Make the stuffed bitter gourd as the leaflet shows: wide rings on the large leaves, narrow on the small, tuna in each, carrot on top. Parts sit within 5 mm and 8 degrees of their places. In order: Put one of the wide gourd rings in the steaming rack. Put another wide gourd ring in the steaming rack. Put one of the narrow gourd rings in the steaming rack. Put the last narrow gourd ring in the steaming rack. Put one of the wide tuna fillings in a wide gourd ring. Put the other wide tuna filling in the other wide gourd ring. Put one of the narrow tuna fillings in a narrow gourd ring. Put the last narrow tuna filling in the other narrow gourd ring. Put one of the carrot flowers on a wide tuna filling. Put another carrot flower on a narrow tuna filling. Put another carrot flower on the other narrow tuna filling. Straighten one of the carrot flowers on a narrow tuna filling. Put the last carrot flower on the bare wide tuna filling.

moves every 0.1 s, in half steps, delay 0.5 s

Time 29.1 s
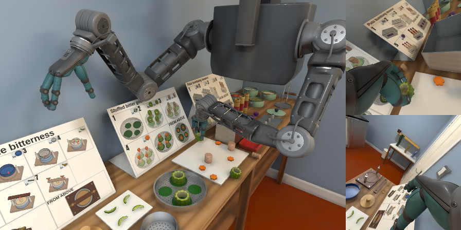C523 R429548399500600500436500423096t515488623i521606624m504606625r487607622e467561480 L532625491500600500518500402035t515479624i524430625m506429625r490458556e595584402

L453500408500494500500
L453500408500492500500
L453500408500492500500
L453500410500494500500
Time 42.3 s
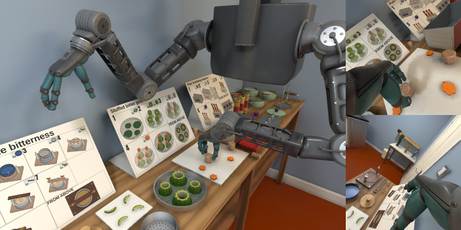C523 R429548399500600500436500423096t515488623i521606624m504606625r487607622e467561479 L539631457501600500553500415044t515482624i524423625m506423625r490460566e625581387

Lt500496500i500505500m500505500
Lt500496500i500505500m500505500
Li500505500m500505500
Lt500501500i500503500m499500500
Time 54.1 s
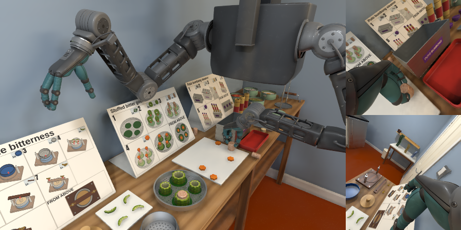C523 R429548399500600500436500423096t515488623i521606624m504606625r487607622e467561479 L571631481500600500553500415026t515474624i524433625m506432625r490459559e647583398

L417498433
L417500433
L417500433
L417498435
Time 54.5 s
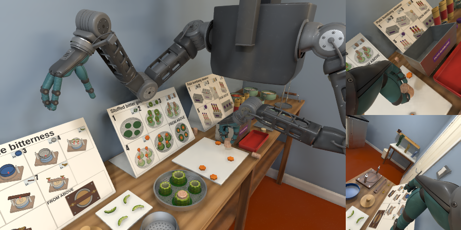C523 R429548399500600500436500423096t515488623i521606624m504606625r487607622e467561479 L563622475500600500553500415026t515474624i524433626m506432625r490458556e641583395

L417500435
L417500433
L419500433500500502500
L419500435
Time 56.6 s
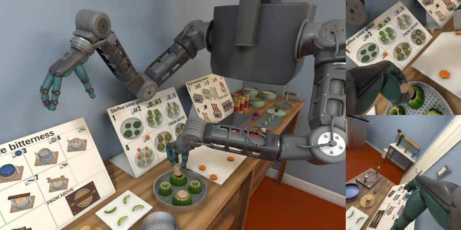C523 R429548399500600500436500423096t515488623i521606624m504606625r487607622e467561479 L505624428500600500553500415026t516474624i523433625m506432625r489457556e601575382

L502512500500500498500
L500510500t500488497m501506498
L500510500
L500512500
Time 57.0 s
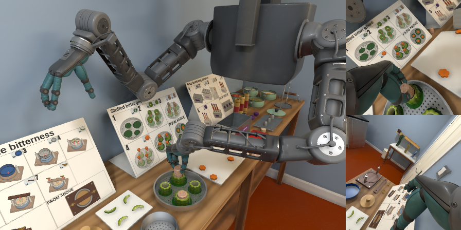C523 R429548399500600500436500423096t515488623i521606624m504606625r487607622e467561479 L505627428500600501553501415026t516474624i523433625m506432625r489457556e601576382

L500512500
L500510500
L500510500
L500510500
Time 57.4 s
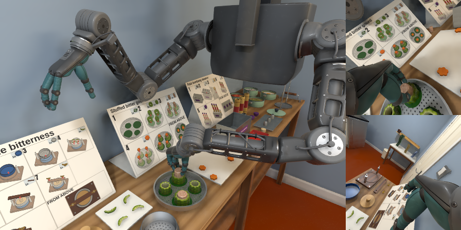C523 R429548399500600500436500423096t515488623i521606624m504606625r487607622e467561479 L505629428501600501553500415026t516474624i523433625m506432625r489457556e601576383

L500500500
hold
hold
hold
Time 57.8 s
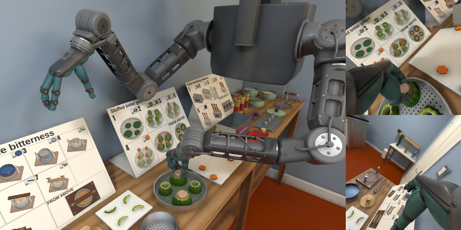C523 R429548399500600500436500423096t515488623i521606624m504606625r487607622e467561479 L505632428501600501553500415026t515474624i523433625m507432625r489457556e601577384

hold
hold
L502498500t500491498i499504499m500504499
Lt500497500i500502500m500501500
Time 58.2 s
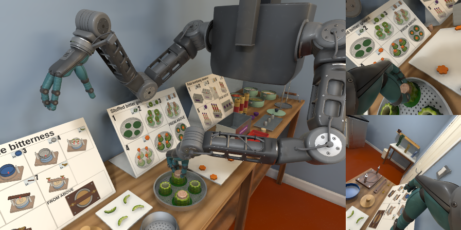C523 R429548399500600500436500423096t515488623i521606624m504606625r487607622e467561480 L505632428501600501553500415026t515474624i523433625m507432625r489457556e601577384

L500498500t500501500i500499500m500499500
L500494502t500503500i500497500m500497500
L501480506t500505500i500495500m500495500
L506468515t500509500i500490500m500491500r500502504
L520470541500496502500t500507500i500492500m500493500r500501505
L532482572500494502500t500504500i500495500r501501505
L541492591500494502500r501501506
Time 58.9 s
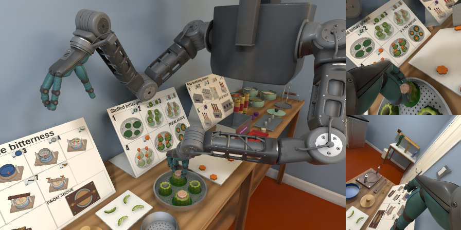C523 R429548399500600500436500423096t515488623i521606624m504606625r487607622e467561479 L505631428501600501553500415029t515476625i523432625m507431626r489457556e601577384

L542496597498494502500m499500500
L544498598498492502500r500501504
L544500598498492502500
L544500598500494502500
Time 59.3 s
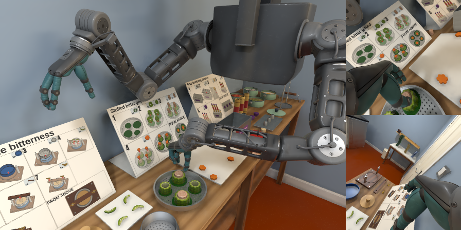C523 R429548399500600500436500423096t515488623i521606624m504606625r487607622e467561479 L508626434500600501554501416046t515484624i523423625m507423626r489458560e603577383

L544500598500494502500
L544500598498494502500
L544500598497494504500
L544500598497494504500
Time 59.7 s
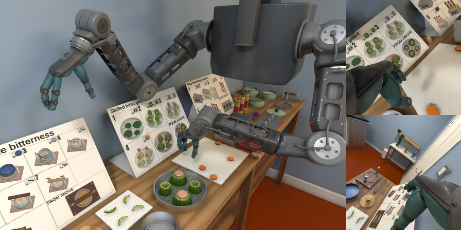C523 R429548399500600500436500423096t515488623i521606624m504606625r487607622e467561479 L517625455499600499559500419047t515484624i523423625m506422626r490460565e607582390

L546500598498492502500
L543498600500492502500
L541500599500494502500
L535500600498494502500
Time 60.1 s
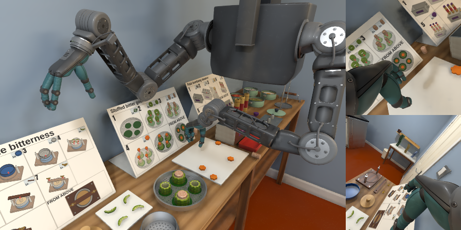C523 R429548399500600500436500423096t515488623i521606624m504606625r487607622e467561479 L527625476498600498563500422047t515484624i523423625m506422626r490460566e611587400

L523500601498494502500
L496498592
L472500579e488494591
L459502556e499490589
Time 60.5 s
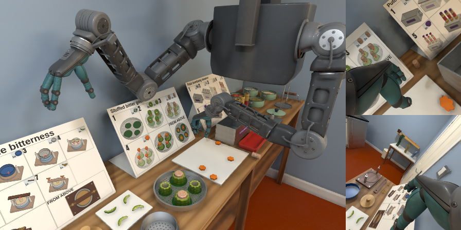C523 R429548399500600500436500423096t515488623i521606624m504606625r487607622e467561479 L536625498496600497567500426047t515484624i523423625m506422626r490460566e615592415

L466504539e500490567
L479502517500500502500e499494534
hold
hold
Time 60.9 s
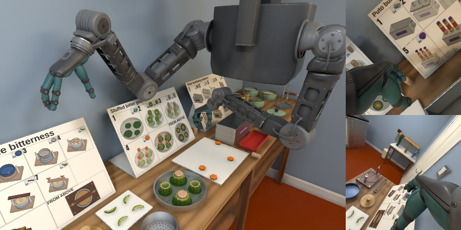C523 R429548399500600500436501423096t515488623i521606624m504606625r487607622e467561479 L538625518495600495570500428047t515484624i523423625m506422626r490460566e614593432

hold
hold
L500520500495500505500t500495500i500505500m500505500e515498510
L498536500491500509500e526496518
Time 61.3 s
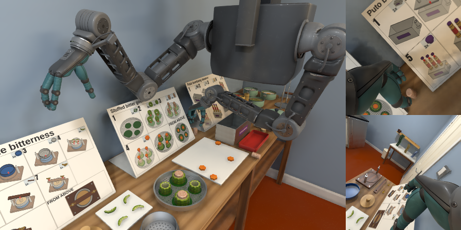C523 R429548399500600500436500423096t515488623i521606624m504606625r487607622e467561479 L532625525495600495570500428047t515484624i523423625m506422626r490460566e613591447

L502540500493500507500t500495500i500505500m500505500e518498513
L500532500t500497499i500501499m500502499
L498520498t500492499i500504500m500504499r500500498
Lt500498500i500501500m500502500r500501500
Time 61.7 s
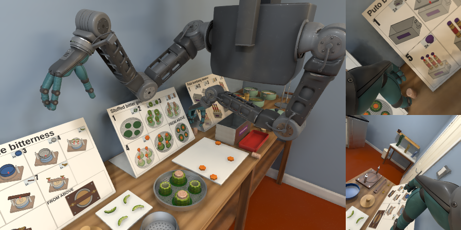C523 R429548399500600500436500423096t515488623i521606624m504606625r487607622e467561479 L532625525494600495570500428047t515484624i523423625m506422626r490460566e614591447

Lt500495500i500503500m500503500r500500499
Lt500503500i500499500m500499500r500500501
Lt500497500i500504500m500505500
Lt500497500
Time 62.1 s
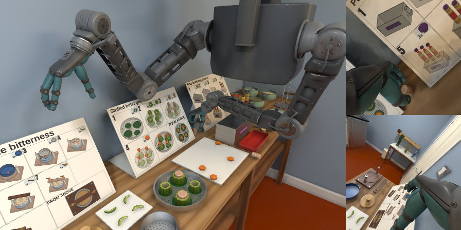C523 R429548399500600500436500423096t515488623i521606624m504606625r487607622e467561479 L532633525490599490570500428035t515478624i523428625m506428625r490460566e617591449

Li500504500
Lt500497500i500504500m500505500
Lt500497500i500504500m500505500
Lt500497500i500504500
Lt500501500i500505500m500499500
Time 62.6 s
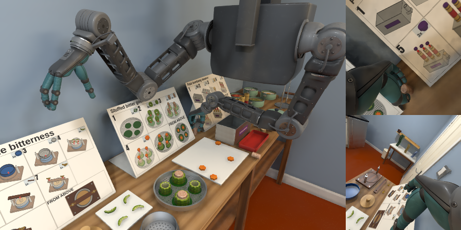C523 R429548399500600500436500423096t515488623i521606624m504606625r487607622e467561479 L532633525490599491570500428030t515475624i523430625m506430625r490460566e617591449

Lt500498499i500501499m500501499
Lt500492498i500502499m500504498r500500499
Lt501489498i499502499r500500497
Lt501492498
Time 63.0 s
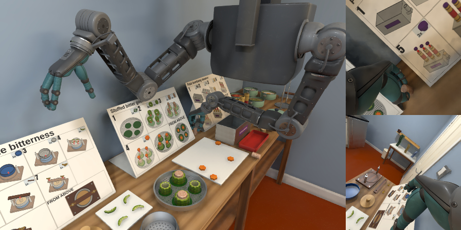C523 R429548399500600500436500423096t515488623i521606624m504606625r487607622e467561479 L532633525490599491570500428020t515471624i523436625m506437625r490460566e617591449

Lt501492498i499504499m500504499r500500497
Lm500505499r500500497
Lm500505498
Lt500492498r500500497
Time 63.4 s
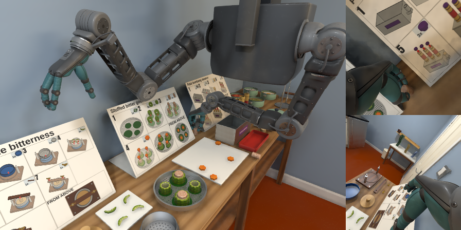C523 R429548399500600500436500423096t515488623i521606624m504606625r487607622e467561479 L532633525490599491570500428019t515472624i524437625m506438625r490460566e617591449

L502496500r500499497
L502474498i500505499
L507450495t500491498r500499498e518496517
L523440481m500505498r500499498e544496517
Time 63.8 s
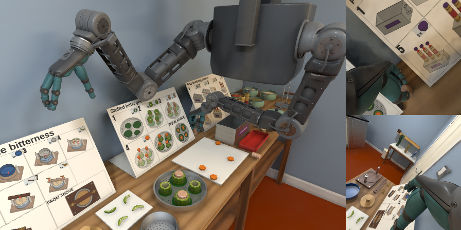C523 R429548399500600500436500423096t515488623i521606624m504606625r487607622e467561479 L532633525490599491570500428018t516470624i523437625m506438625r490460562e617591449

L540442462
L539466433t501489497r500499499
L520488410i499505498m500506498r500499499
L493500400t501487497i499506498m500507498e504512424
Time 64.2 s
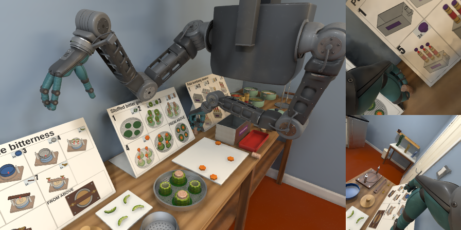C523 R429548399500600500436500423096t515488623i521606624m504606625r487607622e467561479 L532631525490599491570500428017t516470624i524437625m506438625r490459558e617591449

L471500400e485510427
L454500402e477506438
L452500404
L452502404
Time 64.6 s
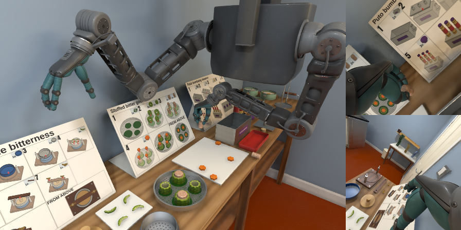C523 R429549399500600500436501423096t515488623i521606624m504606625r487607622e467561479 L538620517490599491570501428017t515470624i524438625m506438625r490458556e627591447

L452500406
L452500406
L452500406
L452500404
